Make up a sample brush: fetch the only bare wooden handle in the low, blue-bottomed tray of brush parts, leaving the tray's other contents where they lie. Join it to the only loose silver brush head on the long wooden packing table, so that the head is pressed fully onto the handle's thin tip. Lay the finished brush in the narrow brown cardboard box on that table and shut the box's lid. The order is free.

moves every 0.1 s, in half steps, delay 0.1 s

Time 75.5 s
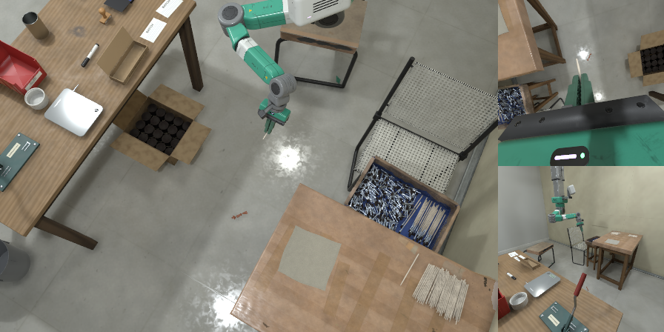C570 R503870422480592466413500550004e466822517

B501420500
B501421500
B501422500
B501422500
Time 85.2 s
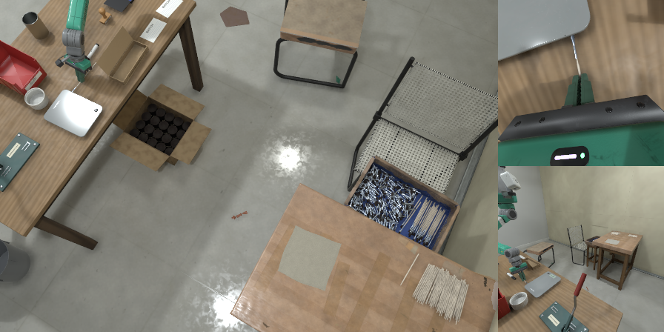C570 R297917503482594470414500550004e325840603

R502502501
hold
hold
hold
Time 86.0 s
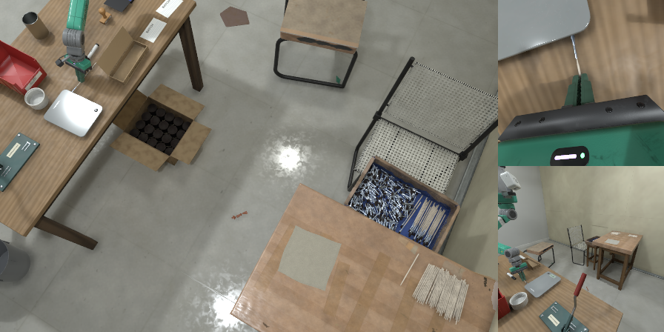C570 R297917503482593469414500550004e325840603

R504502505
hold
hold
hold
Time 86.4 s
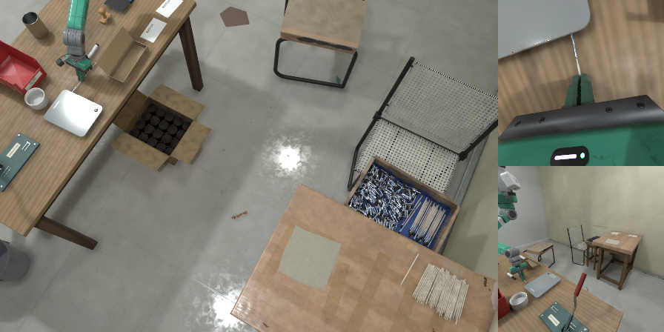C570 R297917504482593469414500550004e325840604

hold
hold
R500502500
R498502499
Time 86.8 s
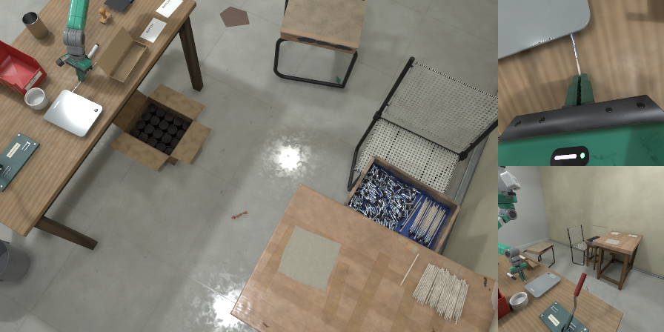C570 R297917504482593469414500550004e325840604

hold
hold
hold
hold
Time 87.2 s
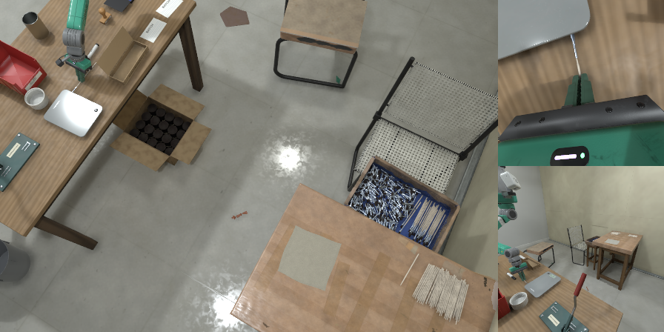C570 R297917504482594469414500550004e325840604

hold
R499502497
R498502496
hold
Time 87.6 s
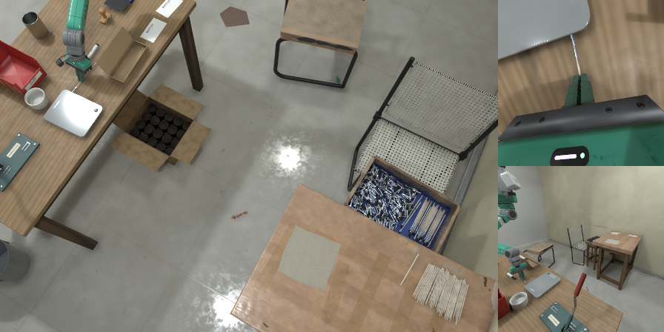C570 R297917503482594470414500550004e325840603

hold
hold
hold
hold
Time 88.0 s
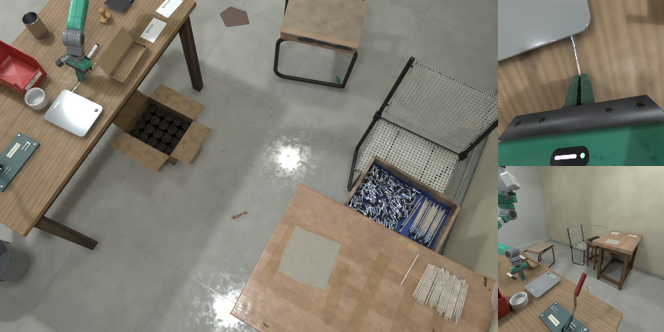C570 R297917503482594469414500550004e325840603

R500502500502500501500
hold
hold
R499502497
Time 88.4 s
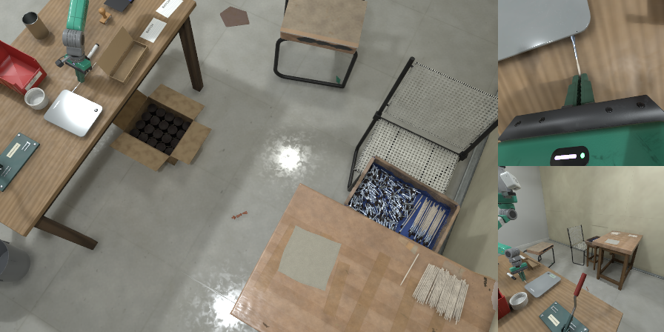C570 R297917503482594470414499550004e325840603

R498502496
R497502493
R497502493
R497502493
